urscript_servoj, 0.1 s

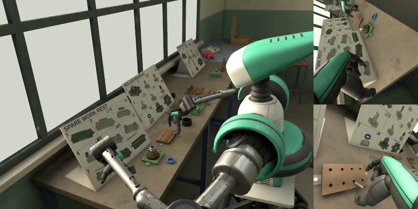R joints 55 65 -63 125 30 -92 92, 465 -273 52, 5 -3 -100, 81 -59 6, 48, tips 15 4 124, 15 90 125, 6 44 75, -10 41 66, -22 39 59. L joints 52 74 -41 107 103 -66 -73, 496 283 147, 42 6 -91, -2 100 6, 39, tips 15 -10 125, 15 -83 126, 6 -44 74, -10 -40 66, -22 -39 59. Torso joints 273. Base. Camera -14 896 782, 40 -81 -42, -90 -43 -3
servoj([0.9582, 1.1341, -1.1054, 2.1868, 0.5311, -1.6037, 1.5981]) # right
rq_move(127) # right
set_thumb([0.015, 0.004, 0.124]) # right
set_index([0.015, 0.090, 0.125]) # right
set_middle([0.006, 0.044, 0.075]) # right
set_ring([-0.010, 0.041, 0.066]) # right
set_little([-0.022, 0.039, 0.059]) # right
servoj([0.9161, 1.2886, -0.7086, 1.8634, 1.7946, -1.1472, -1.2809]) # left
rq_move(152) # left
set_thumb([0.015, -0.010, 0.125]) # left
set_index([0.015, -0.083, 0.126]) # left
set_middle([0.006, -0.044, 0.074]) # left
set_ring([-0.010, -0.040, 0.066]) # left
set_little([-0.022, -0.039, 0.059]) # left
set_torso([0.273])
set_base([0.000, 0.000, 0.0000])

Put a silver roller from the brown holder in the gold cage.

servoj([0.9509, 1.1307, -1.1109, 2.1839, 0.5209, -1.5986, 1.6038]) # right
rq_move(168) # right
set_thumb([0.016, 0.016, 0.107]) # right
set_index([0.016, 0.079, 0.107]) # right
set_ring([-0.010, 0.041, 0.065]) # right
set_little([-0.021, 0.039, 0.059]) # right
set_index([0.015, -0.084, 0.126]) # left
set_little([-0.021, -0.040, 0.059]) # left
set_base([0.000, 0.000, 0.0001])
